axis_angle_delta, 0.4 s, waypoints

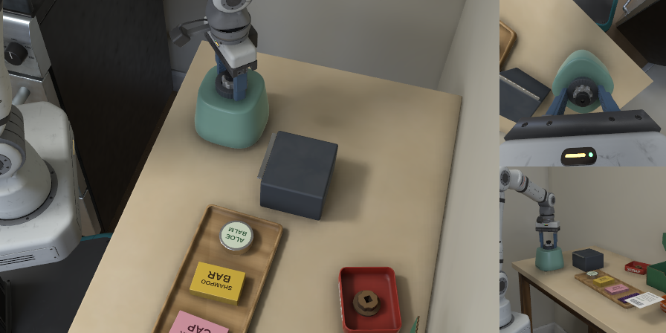R 493 13 116, 0 0 -100, -27 96 0, 56. Camera 347 -834 1077, 12 56 -82, 98 -20 0

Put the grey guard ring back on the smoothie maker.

position: 0.0 0.0 0.0; rotation: -0.14 0.30 -0.95 0.1; gripper: 7.2
